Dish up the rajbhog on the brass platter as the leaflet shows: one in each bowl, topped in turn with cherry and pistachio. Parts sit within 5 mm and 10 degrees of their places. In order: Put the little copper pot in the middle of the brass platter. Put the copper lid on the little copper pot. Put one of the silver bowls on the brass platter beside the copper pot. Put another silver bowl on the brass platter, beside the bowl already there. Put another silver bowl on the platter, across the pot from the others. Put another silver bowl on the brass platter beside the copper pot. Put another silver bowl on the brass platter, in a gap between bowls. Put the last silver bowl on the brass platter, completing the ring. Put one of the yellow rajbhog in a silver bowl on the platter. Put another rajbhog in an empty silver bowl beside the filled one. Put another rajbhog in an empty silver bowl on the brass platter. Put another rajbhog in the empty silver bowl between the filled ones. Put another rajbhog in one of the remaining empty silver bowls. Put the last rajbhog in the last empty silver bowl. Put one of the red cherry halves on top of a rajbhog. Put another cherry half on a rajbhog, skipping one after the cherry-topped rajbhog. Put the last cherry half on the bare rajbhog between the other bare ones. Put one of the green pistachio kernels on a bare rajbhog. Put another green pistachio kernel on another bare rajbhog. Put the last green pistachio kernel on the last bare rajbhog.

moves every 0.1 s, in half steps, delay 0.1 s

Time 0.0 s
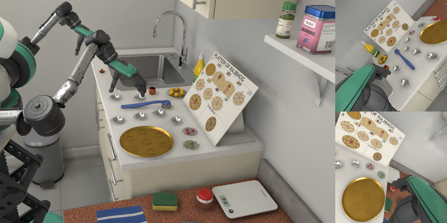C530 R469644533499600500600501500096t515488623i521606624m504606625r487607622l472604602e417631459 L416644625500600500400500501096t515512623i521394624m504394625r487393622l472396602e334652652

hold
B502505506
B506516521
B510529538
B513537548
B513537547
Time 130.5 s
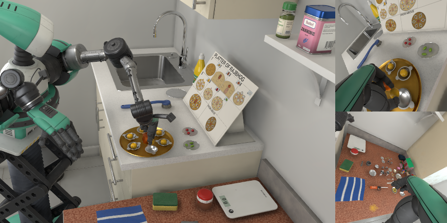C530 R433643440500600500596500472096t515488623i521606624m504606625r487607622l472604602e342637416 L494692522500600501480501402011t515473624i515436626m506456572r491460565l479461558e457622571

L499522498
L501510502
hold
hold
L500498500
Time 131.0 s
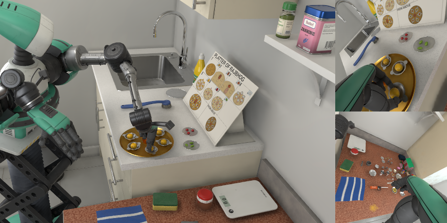C530 R433644440500600500596500472096t515488623i521606624m504606625r487607622l472604602e342637416 L494698521500600501480501402011t515473624i515436626m506456572r491460565l479461558e457626569

Li500501500
L502498501t500499500
L503500503t500501500i500499500
Lt500502500
L501498502t500502500i500498500
L500488500t500505500i500493500m500500501
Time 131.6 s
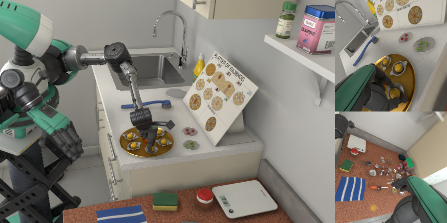C530 R433643440500600500596500472096t515488623i521606624m504606625r487607622l472604602e342637416 L494698521500600501480501402013t515474624i515436626m506456572r491460565l479461558e457626570

L501476502500502500500t500510500i500488500r500500501l500500501
L507466508500514500500t500514500i499485500m500500501
L513462517502526499500t500516500i499484500m500500501
L522466525502534499500t500517500i500483500
L526474530502536499500t500518500i500483500m500500501e499466540
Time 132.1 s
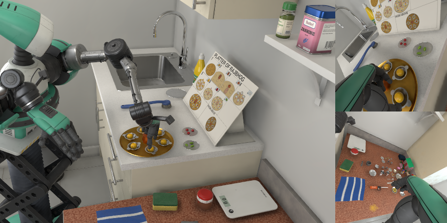C530 R433644440500600500596500472096t515488623i521606624m504606625r487607622l472604602e342637416 L496691524500600501468501405040t515491625i514416626m506456574r491460565l478461559e457620575

L529480533504536499500t501517499i501484499
L526482532504534499500t501512498i501488497
L516488520502522499500
L507496508
hold
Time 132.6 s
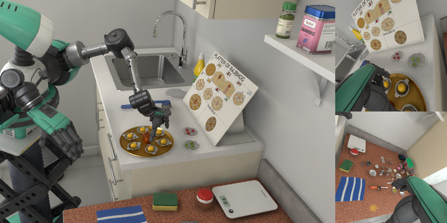C530 R433643441500600500596500472096t515488623i521606624m504606625r487607622l472604602e342638416 L502687530502600502444503417070t515512623i516398625m506456574r491460566l478461559e457615583

hold
hold
hold
hold
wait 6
L507502510500502500500t499497501i499502500
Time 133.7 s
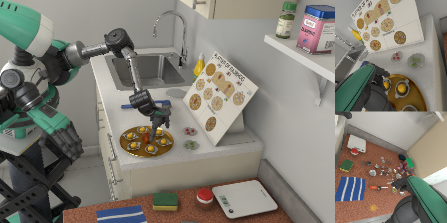C530 R433643440500600500596500472096t515488623i521606624m504606625r487607622l472604602e342638416 L502687530502600503445503417070t515513623i516398625m506456574r491460566l478461559e457615583

L517506522500506500500t499492501i499508500
L525510528500508500500t500489501i500510500
L526512530500508500500t500489500i500507498
L526512530500506500500t500490498i500509490
L526512532500506500500t500489491i501512482
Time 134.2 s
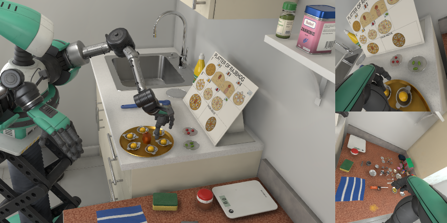C530 R433643440500600500596500472096t515488623i521606624m504606625r487607622l472604602e342638416 L507689536502600503440503420051t515499624i515411625m506456574r491460566l478461559e458616587

L526512532500508500500t501487483i501510485
L526512530500508500500t501490485i501509492
L526510530500508500500t500490491i501510498e500500521
L526510530500508500500t501490497i501505500e500500521
L527510529500508500500t500495499i500504500e499500523
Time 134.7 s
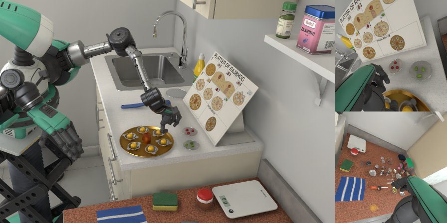C530 R433644440500600500596500472096t515488623i521606624m504606625r487607622l472604602e342638416 L514692544502600502435503424023t516481607i517430608m506456574r491460566l478461559e459617594

L527510529500508500500t500498500i500502500e501508525
L526512530500508500500e502514529
L526512532500508500500t500499500e506526534
L526512530500508500500i500502500e503520530
L526514530500508500500t501495498i501505498m500500498r499500499l500500499e502516522
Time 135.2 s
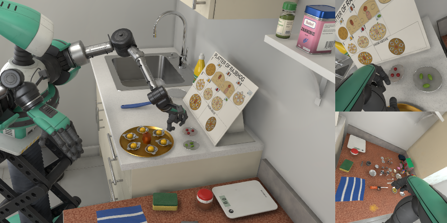C530 R433643440500600500596500472096t515488623i521606624m504606625r487607622l472604602e342637416 L522696552501600502429503429017t516476606i517432608m506456574r491460566l478461559e460621602

L526512530499508498500t500499500i500501500m500501500r499500501l500500501e499506519
L526514530500506500500t501499500i500498500m500500501r500500501e499508519
L525514528500506500500m500500501e500518521
L525516528500508500500e501524525
L525516528500508500500e499522525
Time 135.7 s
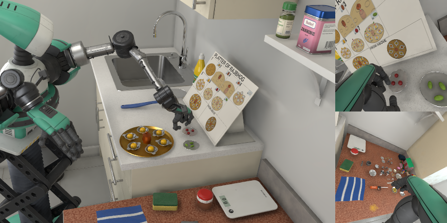C530 R433644440500600500596500472096t515488623i521606624m504606625r487607622l472604602e342637416 L528700560502600502425503434015t517474606i517432607m506457574r490460566l478461560e460625607

L523518527500508500500
L519516522499506498500
L513512515499504498500
hold
L501502502
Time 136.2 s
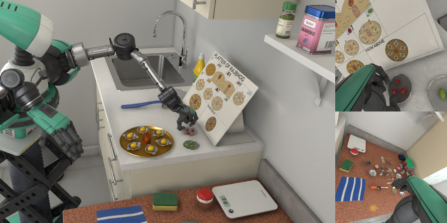C530 R433643440500600500596500472096t515488623i521606624m504606625r487607622l472604602e342638416 L533703564502600502422503438015t517474606i517432607m506457574r490460566l478461560e460628610

hold
hold
L502508501t500498500i500502500
L505516503t500495501i500504501
L503518503i500504501
L501510502t500497500i501505500
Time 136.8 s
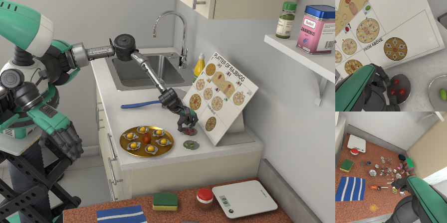C530 R433643440500600500596500472096t515488623i521606624m504606625r487607622l472604602e342638416 L533706565502600502422503438011t518471607i517434608m506457574r490460566l478461560e460629610

L500504500t500498500i501505500
L500502500i501505500
Lt500498500i500505500
Lt500497500i500505500
Lt500497500i500505500
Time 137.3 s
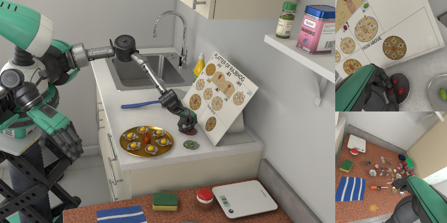C530 R433643440500600500596500472096t515488623i521606624m504606625r487607622l472604602e342638416 L533707565502600502422503438003t517467607i518442608m506457574r490460566l478461560e460630610

Lt500497500i501505500
Lt500499499i500503498m500500499r500500499l501500499
L500498500t500499498m500500497r500500497l501500498
L500492500l501500497
L496482499500502500500m500500497r500500497
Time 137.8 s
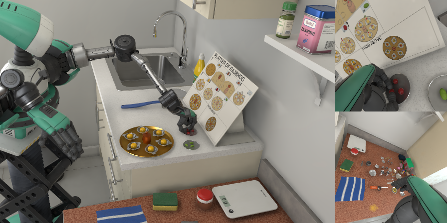C530 R433644440500600500596500472096t515488623i521606624m504606625r487607622l472604602e342638416 L533707565502600502422503438002t517467607i518444609m506457572r490460564l479461558e460630610

L484470494500508500500m500500497l500500498
L464462486500516500500
L436462475500522500500r500499498l500499498e483466534
Re498498501 L410472464501528502500e479468535
L396482458501530502500e482474530
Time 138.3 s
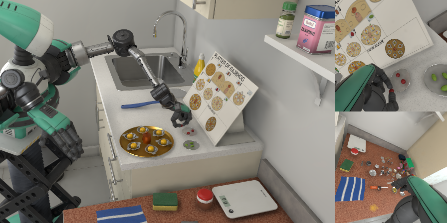C530 R433643440500600500596500472096t515488623i521606624m504606625r487607622l472604602e341637416 L521698560503600501413503450002t517467606i518443608m506457569r490459561l479460555e457623617

L396496460501530502500e486490529
L419498466500524500500e489490520
L440506474499518502500e495496510
L464512486499510502500e499500502
L486512494501506502500
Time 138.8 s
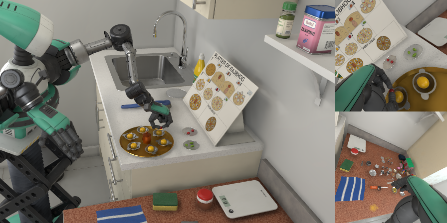C530 R433644440500600500596500472096t515488623i521606624m504606625r487607622l472604602e342637416 L503698552503600501406503467002t517467606i518443608m506457569r490459561l479460555e455621621

L498508499
hold
hold
L500504500
L500506500t500499500i500501500
Lt500501500i500499500
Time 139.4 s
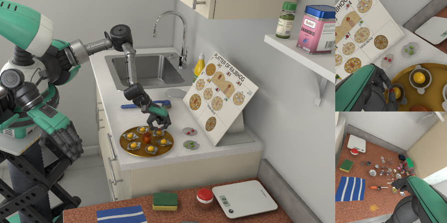C530 R433643440500600500596500472096t515488623i521606624m504606625r487607622l472604602e342637416 L502700552502600501405503469002t517467606i518443608m506457569r490459561l479460555e455622620

Lt500502500i500498500
Lt500503500i500497500
L500498500t500507501i499491500m500500502r500500502l500500502
L500490500t500507500i499490499
L504482501t500504500i499493499m500500504r499500503
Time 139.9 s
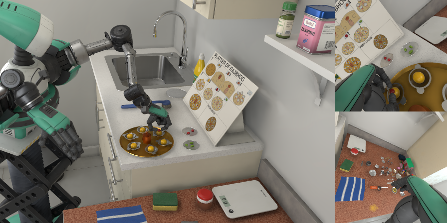C530 R433643440500600500596500472096t515488623i521606624m504606625r487607622l472604602e342637416 L502700552502600501405503469011t517472607i518437609m506457570r491459562l479460556e455622620

L526480509499508498500m500500504l500500502
L551484518499518498500r500500502
L581490528499526498500r500500502
L600498535501532498500l500501501e492512523
L611506538501536498500e497524520
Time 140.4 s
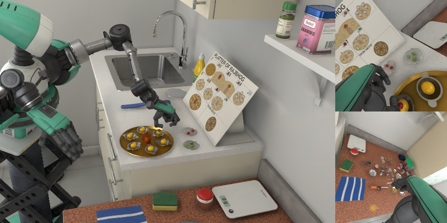C530 R433643440500600500596500472096t515488623i521606624m504606625r487607622l472604602e342637416 L512696555503600501402504479015t518475607i517432608m506457574r490459565l478460558e453622624

L609512537499536496500e504534513
L591524532499530496500l501501501e504538507
L568530526499524496500e506530500
L542526517499516496500
L523520508499510496500
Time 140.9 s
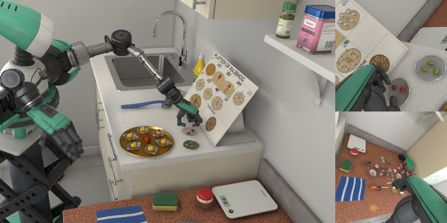C530 R433643440500600500596500472096t515488623i521606624m504606625r487607622l472604602e342638416 L538701564506600500400506508015t518475607i517432608m506457574r490459566l479461560e454630626

L509510502499506498500
hold
hold
L501510498t500497500i500503500
L505518496t500495500i501505500
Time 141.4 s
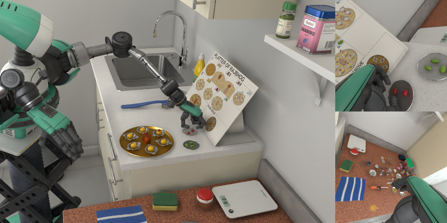C530 R433643440500600500596500472096t515488623i521606624m504606625r487607622l472604602e342638416 L539703564507600499401507512015t518475607i517432608m506457574r490459566l479461560e455631626

L505518496i501505500
L501510498t500497500i501505500
Li500505500
Lt500498499i500505500
L500502500t500497499i500505500
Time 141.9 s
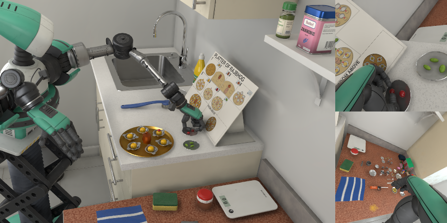C530 R433643440500600500596500472096t515488623i521606624m504606625r487607622l472604602e342638416 L540706564507600499401507512006t518469607i518439608m506457574r490459566l479461560e455633625

Lt500497500i501505500
Lt500497500i501505500
Lt500500499i500501499
Lt500499498i500501498m500500498r500500498l500499498
L500500500t500497498i500503498m500500497r500500497l500500497
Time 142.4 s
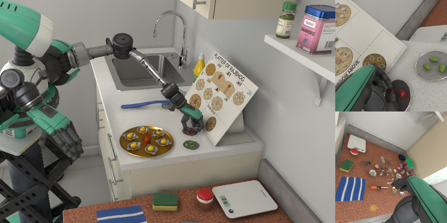C530 R433643440500600500596500472096t515488623i521606624m504606625r487607622l472604602e342638416 L540707564507600499401507512002t517467606i519444608m506457574r490459566l479461560e455633624

L500492500m500500497r500500497
L498484501m500500497r500500497l500500498
L493468498m500500497r500499498
L484456494l500499498
L457452488e483472522
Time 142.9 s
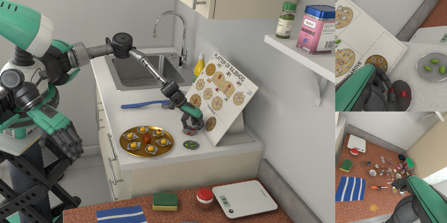C530 R433644440500600500596500472096t515488623i521606624m504606625r487607622l472604602e342638416 L540704564507600499401507512001t517466606i518443608m507457570r490459562l478461556e455632625

L427456480
L406470472
L397488468
L394498467e485490519
L394500467
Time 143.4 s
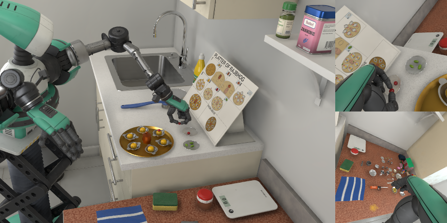C530 R433644440500600500596500472096t515488623i521606624m504606625r487607622l472604602e342637416 L521695558507600499401507512001t517466606i518443608m507457569r490459561l478460555e450627632

L392502467
L392502467500500500500
L392500467e502492493
L394502467e508486483
L397506468e513488473
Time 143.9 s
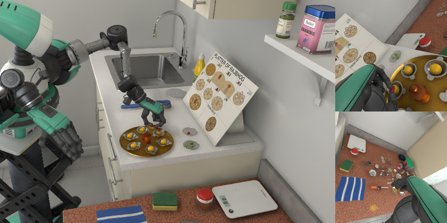C530 R433643440500600500596500472096t515488623i521606624m504606625r487607622l472604602e342637416 L492694549508600499401508511001t517466606i518443608m507457569r490459561l478460555e449625633

L404512470e517492472
L426516476
L452518485
L477518492
L491516497
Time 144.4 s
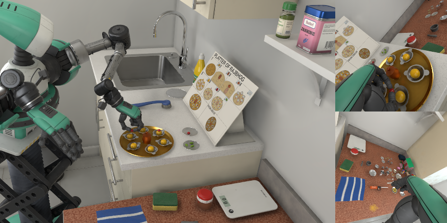C530 R433643440500600500596500472096t515488623i521606624m504606625r487607622l472604602e342638416 L473697543508600500401508511001t517466606i518443608m507457569r490459561l478460555e452624627

hold
hold
L500500500
hold
Lt500499500i500503499
L500502500i500501500
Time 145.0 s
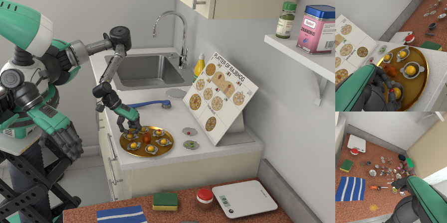C530 R433643440500600500596500472096t515488623i521606624m504606625r487607622l472604602e342638416 L472699543507600500401507512001t517466606i518443608m507457569r490459561l478460555e453625626

L499504498t500501500i500499500
Li500498500
Lt500502500i500497500
Lt500507500i499491499m500500502r500500502l500500502
L498498501t500508501i499490499m500500504
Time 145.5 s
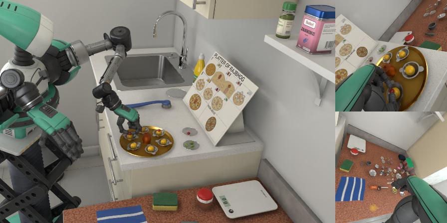C530 R433644440500600500596500472096t515488623i521606624m504606625r487607622l472604602e342638416 L472700542507600500401507512004t517468606i518441608m507457569r490459561l478460555e453625626

L498490501t500505500m500500504r500500502l500500502
L502480501m500500503r500500502l500500502
L518472505r500500502
L539470511m500500501
L566476518501500502500r500501501l501500501e483496528
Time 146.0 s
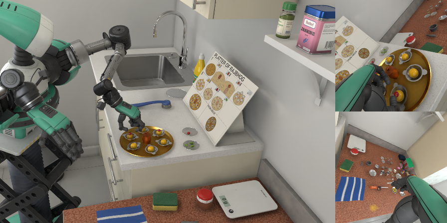C530 R433643440500600500596500472096t515488623i521606624m504606625r487607622l472604602e342638416 L474696543507600500401507512015t517475607i517431608m507457573r490459565l478460558e452624627

L588486524r500501501e485498525
L602494528499500502500i500501500e487502520
L605496529l500501501
L605498529501500502500
L605500529
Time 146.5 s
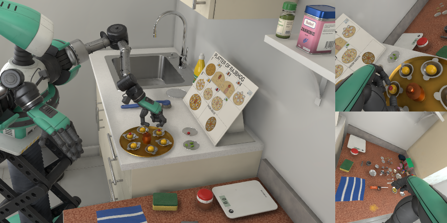C530 R433644440500600500596500472096t515488623i521606624m504606625r487607622l472604602e342637416 L498693549505600499401505512015t517475606i517432608m507457574r490460566l479461559e449624633

L607502529501500502500e509506489
L604504528e513506481
L602514526e518508476
L593530525500500500500e521516471
L573538520e519520473
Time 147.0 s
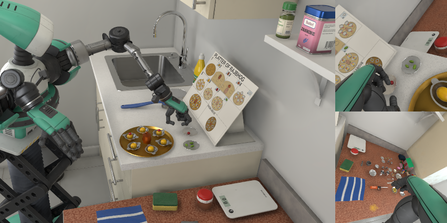C530 R433643440500600500596500472096t515488623i521606624m504606625r487607622l472604602e342637416 L527696557503600500401503512015t517475606i517432608m507457574r490460566l478461560e453627628

L550542514e515518479
L527530507500500500500e510512485
L513520502
hold
L502504499
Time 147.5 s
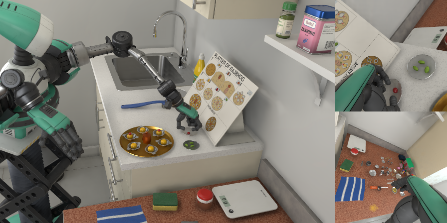C530 R433644440500600500596500472096t515488623i521606624m504606625r487607622l472604602e342637416 L534703559502600500401502512015t517475606i517432608m507457574r490460566l478461560e455630624

hold
hold
L501508498t500497500i500503500
L505516494t500495500i500505500
L505516496
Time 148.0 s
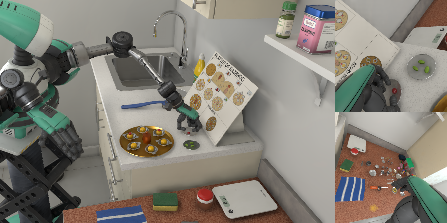C530 R433643440500600500596500472096t515488623i521606624m504606625r487607622l472604602e342637416 L535705559502600500401502512011t517472607i517435608m507457574r490460566l478461560e456631623

L504510499t500497500i501505500
L500504500t500498500i501505500
Lt500498500i500505500
Lt500497500i500505500
Lt500497500i500505500
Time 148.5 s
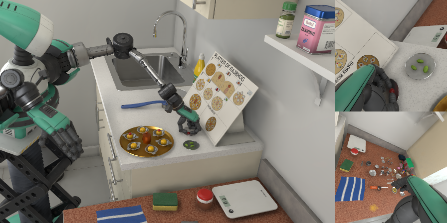C530 R433643440500600500596500472096t515488623i521606624m504606625r487607622l472604602e342637416 L535706559502600500401502512003t517467606i518442608m507457574r490460566l478461560e456632623

Lt500497500i500505500
Lt500500499i500502499l501500499
Lt501499498m500500498r500500498l501499498
L500500500t501497498i501503498m500500497r500500497l501500497
L500492500m500500497r500500497
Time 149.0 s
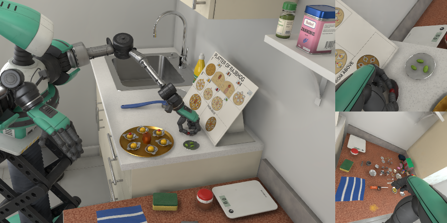C530 R433643440500600500596500472096t515488623i521606624m504606625r487607622l472604602e342637416 L535706559502600500401502512002t518467606i518444608m507457572r490460564l479461558e456632623

L498484499t500497499m500500497r500500497l500500498
L488472489
L474464476
L452466458500498500500
L432472439e501478489
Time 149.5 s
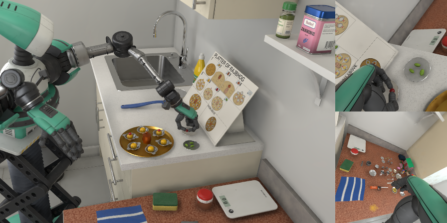C530 R433643440500600500596500472096t515488623i521606624m504606625r487607622l472604602e342637416 L532701556503600500401503512001t518466607i519443609m507457569r490460561l479461556e455630623

L420484426500500500500e504480480
L417490423e508480471
L417492423e511484466
L417494423e512484455
L418498426e513490452
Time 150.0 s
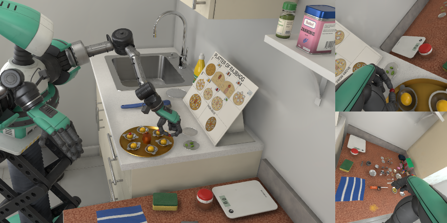C530 R433644440500600500596500472096t515488623i521606624m504606625r487607622l472604602e342637416 L509697535503600500401503511001t518466607i519443609m507457569r490460561l479461556e457624616

L423498429500500500500e512488449
L437504443
L455508461
L475512480
L491510492
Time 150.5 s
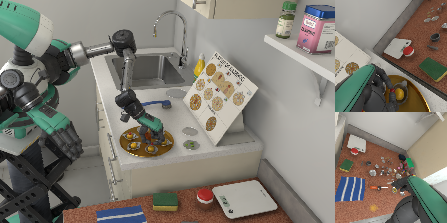C530 R433644440500600500596500472096t515488623i521606624m504606625r487607622l472604602e342637416 L495698522503600500401503511001t518466607i519443609m507457569r490460561l479461556e459623607

L499508498
hold
hold
hold
L501502502t500499500i500502499
L502504501t499500500i500501500
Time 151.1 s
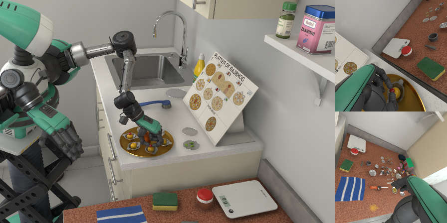C530 R433643440500600500596500472096t515488623i521606624m504606625r487607622l472604602e342637416 L495699522503600500401503511001t518466607i519443609m507457569r490460561l479461556e460624605

Lt500501500i500499500
Lt500502500i500498500
Lt501503500i500497500
L498496501t500507500i499491500m500500502r500500502l500500502
L498488501t500505499i499492499m500500504
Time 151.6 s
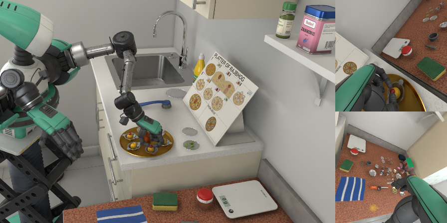C530 R433643440500600500596500472096t515488623i521606624m504606625r487607622l472604602e342637416 L495700522503600500401503511008t518471607i519439609m507457569r490460562l479461556e460624605

L505482503500502500500t500502500i499494499r500500503
L528488509500512500500m500500503l500500502
L553496516500524500500r500500502
L574504524501534502500e494506535
L585504527501540502500r500500501
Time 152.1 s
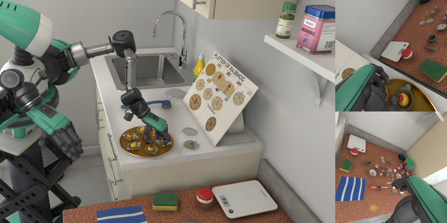C530 R433644440500600500596500472096t515488623i521606624m504606625r487607622l472604602e342637416 L502698524503600500403503522013t518473607i518433608m507457574r490460565l478461559e459624609

L590502528500542500500
L589504526498542501500
L589506526498542501500
L587510526500540500500
L578514523499538498500
